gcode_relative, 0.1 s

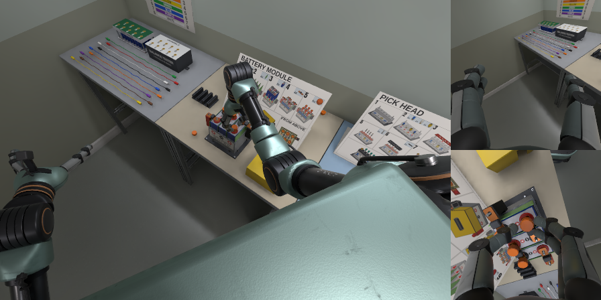R 560 -255 167, 0 0 -100, -10 99 0, 25, tips 0 -21 145, 12 21 147, -12 21 146. L 530 283 348, 93 4 -37, -5 -97 -25, 126, tips 0 75 145, 12 -74 147, -12 -74 147. Base. Camera 116 -26 801, 47 -20 -86, -39 -92 0

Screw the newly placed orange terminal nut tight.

T1 G91 G1 X0.1 Y0.3 Z-0.9 A0.2 B-0.1 C12.3 S24.6
